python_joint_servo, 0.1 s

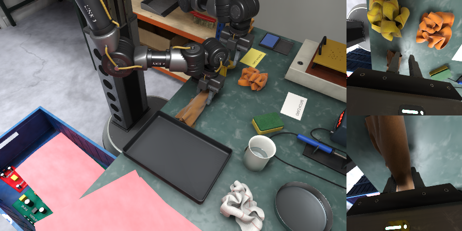R joints 8 -4 -35 86 -23 -99 -31, 378 -41 29, 0 -11 -99, 100 -1 0, 36. L joints 5 -1 -26 108 5 -113 -69, 400 112 123, 0 0 -100, 100 -1 0, 25. Torso joints 866. Base. Camera 637 -634 741, -35 51 -79, 83 56 0
right.servo_j([0.136, -0.061, -0.612, 1.504, -0.405, -1.726, -0.545])
right.gripper.move(0.036)
left.servo_j([0.093, -0.012, -0.462, 1.883, 0.084, -1.975, -1.196])
left.gripper.move(0.025)
torso.move(0.866)
base.move(0.000, 0.000, 0.000)

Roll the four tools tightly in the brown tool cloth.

right.servo_j([0.135, -0.067, -0.607, 1.516, -0.406, -1.742, -0.549])
right.gripper.move(0.032)
